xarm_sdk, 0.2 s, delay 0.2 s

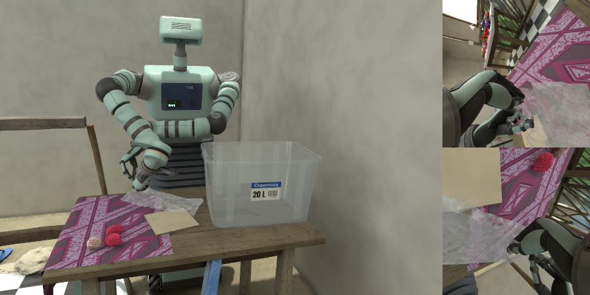R 454 -187 688, -80 15 -58, 23 -81 -53, 0, tips 13 34 106, 14 43 105, 6 38 53. L 422 -230 720, 40 21 -89, -47 88 0, 0, tips 11 -38 103, 17 -42 105, 4 -41 105. Camera 1529 -192 1109, -93 26 -24, 26 97 2
right.set_servo_cartesian([454.2, -186.8, 688.0, -137.3, 38.4, 45.6])
right.set_gripper_position(0)
right.move_thumb(12.6, 33.7, 105.7)
right.move_index(14.1, 43.2, 105.5)
right.move_middle(5.7, 37.5, 52.7)
left.set_servo_cartesian([422.3, -229.9, 719.5, -179.7, 26.9, -152.0])
left.set_gripper_position(0)
left.move_thumb(11.2, -37.9, 102.7)
left.move_index(17.5, -42.1, 105.3)
left.move_middle(3.7, -41.3, 105.3)

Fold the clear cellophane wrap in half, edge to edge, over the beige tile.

right.set_servo_cartesian([454.1, -186.7, 688.0, -137.3, 38.4, 45.6])
right.move_thumb(13.6, 49.9, 99.9)
right.move_index(16.7, 29.0, 99.9)
right.move_middle(5.7, 37.0, 53.0)
left.set_servo_cartesian([428.1, -240.2, 701.0, -179.6, 26.8, -152.0])
left.move_thumb(13.1, -44.5, 99.9)
left.move_index(17.0, -35.6, 102.9)
left.move_middle(3.3, -37.6, 103.4)
